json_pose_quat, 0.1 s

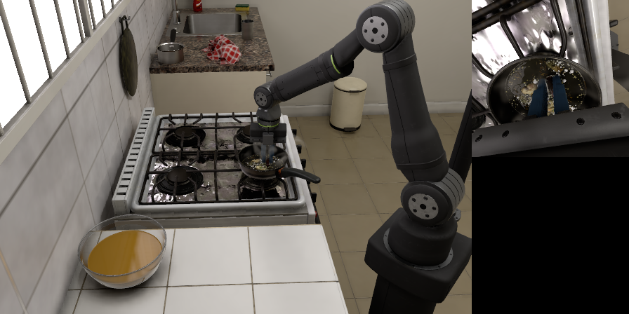R 43 -498 49, 0 0 -100, -63 78 0, 11. Camera 940 223 789, -61 -58 -54, -69 73 -1
{"arm": {"position": [0.043, -0.498, 0.049], "rotation": [0.001, -0.334, 0.943, 0.002], "gripper": 0.011}}

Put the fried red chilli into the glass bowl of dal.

{"arm": {"position": [0.043, -0.498, 0.050], "gripper": 0.008}}
